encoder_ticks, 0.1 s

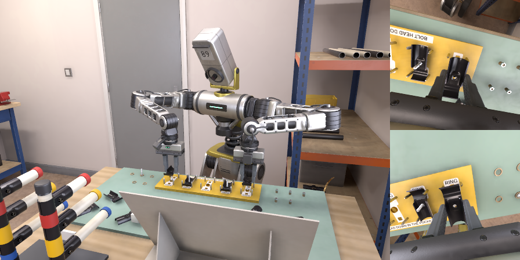R joints 99 15 -101 91 -82 82 -126, 433 -13 78, -1 0 -100, 35 -94 0, 32. L joints 109 76 -111 131 92 -85 -106, 322 287 77, 0 0 -100, -34 94 0, 32. Torso joints 402. Base. Camera 1233 743 582, -75 -59 -29, -61 79 -2
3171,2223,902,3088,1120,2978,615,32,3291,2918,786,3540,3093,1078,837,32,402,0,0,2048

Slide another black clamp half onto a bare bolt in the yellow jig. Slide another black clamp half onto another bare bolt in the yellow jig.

3169,2224,901,3088,1118,2975,618,22,3288,2918,785,3539,3091,1081,839,0,403,0,0,2048
